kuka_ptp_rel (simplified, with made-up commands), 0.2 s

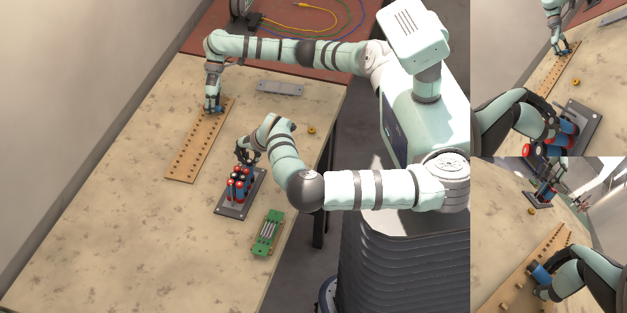R joints 34 58 -2 61 122 -105 -42, 506 -476 25, 1 0 -100, 45 89 0, 32, tips 13 17 105, 18 61 106, 3 62 106. L joints 100 20 -88 93 76 -63 81, 446 -153 93, -1 1 -100, -71 70 1, 14, tips 13 -25 105, 18 -52 105, 4 -52 106. Torso joints 247. Base. Camera 625 1115 1422, -8 -70 -71, -99 16 -5

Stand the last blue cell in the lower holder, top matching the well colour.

R: GRIP(32.2)
L: PTP_REL {A1 -0.86, A2 -0.42, A3 -0.41, A4 -0.43, A5 -1.16, A6 0.44, A7 0.09}
L: GRIP(0.5)
